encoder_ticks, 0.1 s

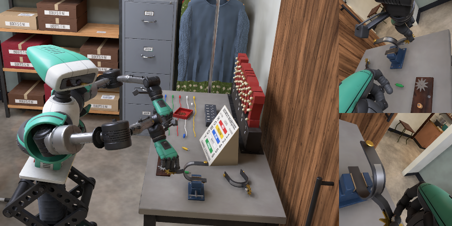R joints 119 26 -113 106 74 -99 130, 511 -117 109, 5 -5 -100, 58 -81 7, 3, tips 18 34 106, 19 58 108, 7 45 62, -10 43 56, -22 41 51. L joints 94 64 -72 117 96 -67 -1, 462 136 177, -1 0 -100, -58 82 1, 34, tips 15 -13 109, 15 -81 110, 6 -43 74, -10 -40 66, -21 -39 60. Torso joints 236. Base. Camera 439 -1521 1033, 3 91 -42, 100 -2 5
3406,2345,765,3249,2887,919,3530,3,18,34,106,19,58,108,7,45,62,-10,43,56,-22,41,51,3120,2771,1225,3383,3139,1285,2042,34,15,-13,109,15,-81,110,6,-43,74,-10,-40,66,-21,-39,60,236,0,0,2048

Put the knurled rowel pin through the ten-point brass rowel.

3404,2321,764,3219,2923,890,3581,4,18,33,106,19,59,108,7,45,62,-10,43,56,-21,41,51,3120,2772,1226,3386,3139,1286,2043,35,15,-13,110,15,-81,111,6,-43,74,-10,-41,65,-21,-39,59,236,0,0,2048
